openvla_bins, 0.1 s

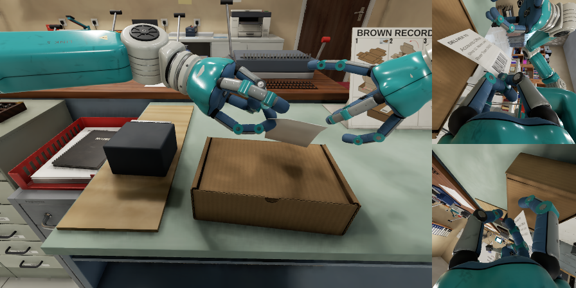R 206 -47 348, -46 34 82, -74 36 -57, 10, tips 0 -12 123, 39 0 123, 0 12 123, -95 0 108. L 80 -42 286, 88 45 -16, 45 -89 -4, 0, tips 0 -6 118, -17 0 86, 0 -13 122, -53 0 123. Base. Head 17 33. Camera 1049, 0 -84 -55

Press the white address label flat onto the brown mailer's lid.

128 128 128 128 128 128 20 128 128 128 128 128 128 128 128 128 128 128 128 128 128 128 128 128 128 0 128 128 128 128 128 128 128 128 128 128 128 128 128 127 131 128 128
